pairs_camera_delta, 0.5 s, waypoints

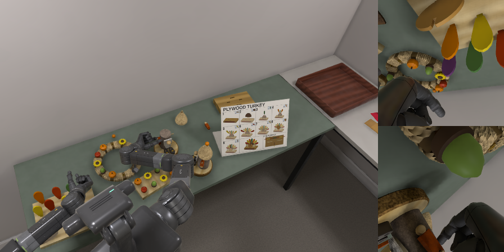R -167 73 1614, 89 -27 37, -44 -27 85, 12, tips 15 28 125, 15 67 126, 6 43 73, -10 40 65, -22 39 60. L -496 211 1302, -52 -67 53, -36 -39 -84, 17, tips 15 -25 124, 15 -69 126, 6 -44 74, -9 -40 66, -22 -39 60. Base. Camera 1374, 7 -65 -75

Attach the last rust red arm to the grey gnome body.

R: position x=-30 y=-2 z=-28 grip=+1 thumb thumb_x=+0 thumb_y=+0 thumb_z=+0 index index_x=+0 index_y=+0 index_z=+0 middle middle_x=+0 middle_y=+0 middle_z=+1 ring ring_x=+0 ring_y=+0 ring_z=+1 little little_x=+0 little_y=+0 little_z=+0 | L: rotation rx=+0.0 ry=-0.1 rz=+0.1 grip=-1 thumb thumb_x=+0 thumb_y=+0 thumb_z=+0 index index_x=+0 index_y=-1 index_z=+0 middle middle_x=+0 middle_y=+0 middle_z=-1 ring ring_x=+0 ring_y=+0 ring_z=+0 little little_x=+0 little_y=+0 little_z=+0 | base forward=+0 left=+0 turn_left=+0.0
